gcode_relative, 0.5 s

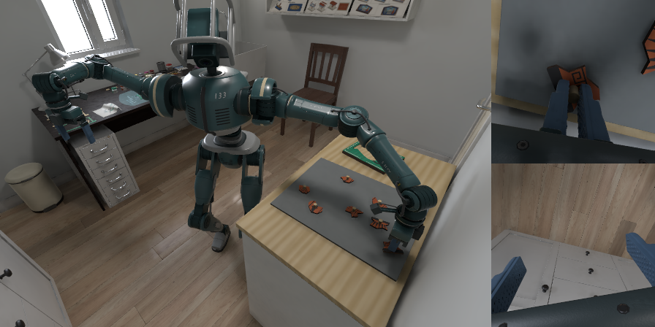R 347 -433 287, 0 0 -100, 0 100 0, 110. L 376 693 40, 0 1 -100, -91 41 0, 11. Base. Camera 916 395 732, -75 -24 -61, -27 96 -5

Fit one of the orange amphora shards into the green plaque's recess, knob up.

T2 G91 G1 X-92.4 Y14.2 Z33.0 A-0.1 B-0.3 C8.3 S0.0
